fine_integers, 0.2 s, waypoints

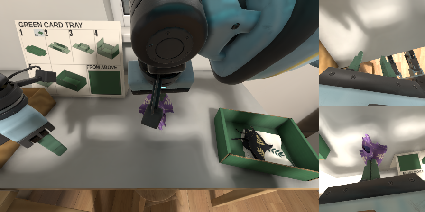R 483 1 938, 46 3 -89, -8 100 0, 2. L 377 252 883, -1 -1 -100, -50 -87 2, 50. Base. Head 0 46. Camera 242 0 1148, 70 0 -72, 0 -100 0
48274,96,93787,-1058,26618,233,168,37727,25181,88275,30219,-8013,-37,5035,0,0,0,-10,7986

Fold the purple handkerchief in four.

47386,417,92728,-938,27472,126,333,37733,25187,88269,30217,-8011,-38,5035,1,-10,0,-10,7978
